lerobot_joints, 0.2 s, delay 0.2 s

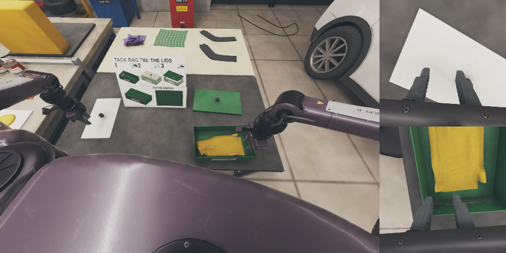R joints 96 49 -117 117 -68 -7 50, 389 -194 134, 0 0 -100, 96 28 0, 30. L joints 83 81 -118 57 -58 18 21, 335 683 80, 0 0 -100, 77 64 0, 40. Torso joints 815. Base. Head 15 62. Camera 116 19 707, 46 12 -88, 25 -97 0
{"right_j1.pos": 95.5, "right_j2.pos": 48.6, "right_j3.pos": -117.0, "right_j4.pos": 117.0, "right_j5.pos": -67.9, "right_j6.pos": -6.9, "right_j7.pos": 50.2, "right_grip.pos": 27, "left_j1.pos": 82.6, "left_j2.pos": 81.3, "left_j3.pos": -118.3, "left_j4.pos": 56.8, "left_j5.pos": -58.2, "left_j6.pos": 17.5, "left_j7.pos": 20.7, "left_grip.pos": 36, "t1.pos": 814.5, "forward.pos": 0.0, "left.pos": 0.0, "turn_left.pos": 0.0, "pan.pos": 14.6, "tilt.pos": 61.8}

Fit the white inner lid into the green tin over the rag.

{"right_j1.pos": 95.5, "right_j2.pos": 48.7, "right_j3.pos": -117.0, "right_j4.pos": 117.2, "right_j5.pos": -67.8, "right_j6.pos": -7.1, "right_j7.pos": 50.2, "right_grip.pos": 27, "left_j1.pos": 74.6, "left_j2.pos": 62.3, "left_j3.pos": -121.3, "left_j4.pos": 33.2, "left_j5.pos": -54.9, "left_j6.pos": 31.3, "left_j7.pos": 23.0, "left_grip.pos": 42, "t1.pos": 814.9, "forward.pos": 0.0, "left.pos": -0.2, "turn_left.pos": 0.0, "pan.pos": 14.6, "tilt.pos": 61.8}
